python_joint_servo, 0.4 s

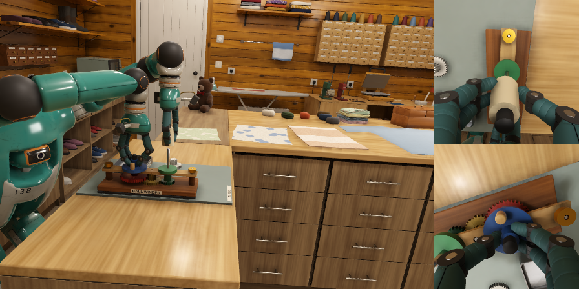R joints 137 32 -79 81 -69 93 74, 473 71 974, -1 0 -100, -100 -9 1, 8, tips 0 -12 144, 12 13 146, -12 13 146. L joints 143 52 -89 73 -64 99 -18, 563 106 1050, 0 0 -100, 34 -94 0, 25, tips 0 21 145, 12 -20 146, -12 -22 146. Torso joints 363. Base. Camera 998 -664 1298, -33 90 -28, 93 36 6
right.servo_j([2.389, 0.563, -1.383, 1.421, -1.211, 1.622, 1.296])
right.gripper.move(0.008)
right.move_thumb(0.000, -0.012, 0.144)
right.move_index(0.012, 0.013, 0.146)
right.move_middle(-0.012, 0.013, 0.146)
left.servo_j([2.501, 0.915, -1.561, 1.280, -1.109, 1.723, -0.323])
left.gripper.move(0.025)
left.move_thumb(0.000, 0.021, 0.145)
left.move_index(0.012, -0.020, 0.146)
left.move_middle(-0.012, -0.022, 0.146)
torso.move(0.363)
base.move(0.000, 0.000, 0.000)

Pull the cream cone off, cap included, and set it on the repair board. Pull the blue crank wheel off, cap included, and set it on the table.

right.servo_j([2.382, 0.563, -1.389, 1.429, -1.219, 1.614, 1.299])
right.gripper.move(0.000)
right.move_thumb(0.000, 0.026, 0.116)
right.move_index(0.012, -0.022, 0.125)
right.move_middle(-0.012, -0.021, 0.126)
left.servo_j([2.451, 1.067, -1.561, 1.434, -1.141, 1.688, -0.336])
left.gripper.move(0.011)
left.move_thumb(0.000, 0.011, 0.142)
left.move_index(0.012, -0.014, 0.144)
left.move_middle(-0.012, -0.012, 0.143)
